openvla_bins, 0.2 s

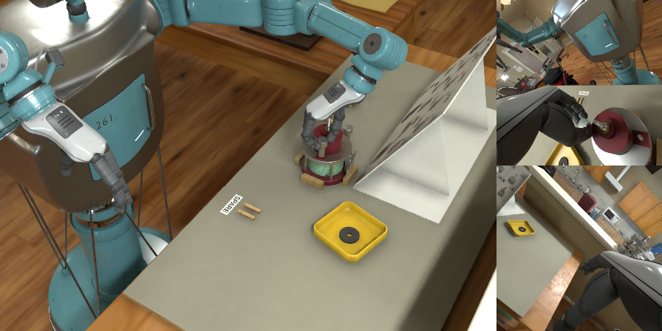R -228 28 902, 3 73 68, 83 36 -42, 96, tips 15 -12 123, 21 106 124, 4 106 125. L 152 -53 1240, 3 73 68, 93 -27 24, 17, tips 16 -30 125, 24 -62 126, 6 -62 126. Base. Camera 944, -3 -73 -68

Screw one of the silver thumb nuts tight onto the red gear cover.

128 128 128 128 128 128 255 128 128 128 128 128 128 128 128 128 128 127 127 125 72 76 52 128 130 128 128 127 128 128 126 128 128 128 128
